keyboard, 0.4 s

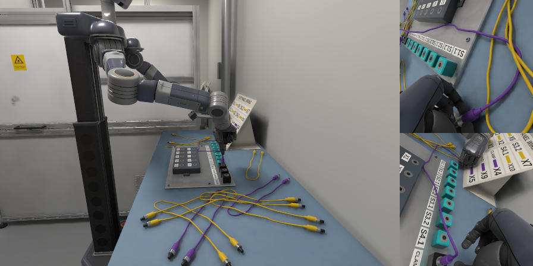R 91 302 844, 9 100 3, 26 -6 96, 10, tips 15 29 124, 15 65 126, 7 43 74, -10 41 66, -22 39 59. L 119 399 1257, 28 96 2, 35 -12 93, 2, tips 18 -34 105, 18 -59 107, 7 -44 65, -10 -40 58, -21 -40 53. Base. Camera 405, 0 26 96, 100 1 0

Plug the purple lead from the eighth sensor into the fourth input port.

L> r24 x2 thumb 0 4 2 index 0 -3 1 middle 0 -1 0 ring -1 -2 -1 little -1 -2 -1
